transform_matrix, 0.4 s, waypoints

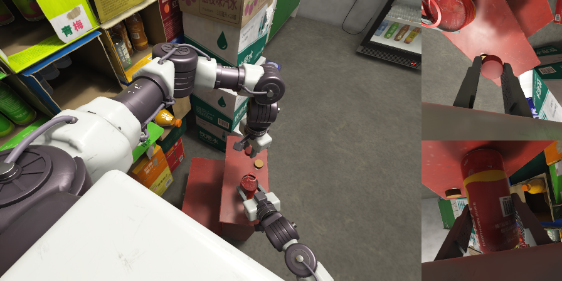R 434 80 563, 55 67 -50, -77 63 0, 58. L 513 124 660, 1 0 -100, 48 88 0, 31. Camera 115 38 1298, 48 30 -83, 53 -85 0
right matrix: -0.317 -0.774 0.548 0.434 -0.387 0.634 0.670 0.080 -0.866 0.001 -0.500 0.563; gripper: 0.058
left matrix: -0.878 0.478 0.009 0.513 0.478 0.879 -0.001 0.124 -0.009 0.004 -1.000 0.660; gripper: 0.031

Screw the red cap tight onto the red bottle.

right matrix: -0.317 -0.773 0.549 0.434 -0.387 0.634 0.669 0.080 -0.866 0.000 -0.501 0.564; gripper: 0.050
left matrix: -0.879 0.477 -0.004 0.457 0.477 0.879 0.001 0.089 0.004 -0.001 -1.000 0.718; gripper: 0.000
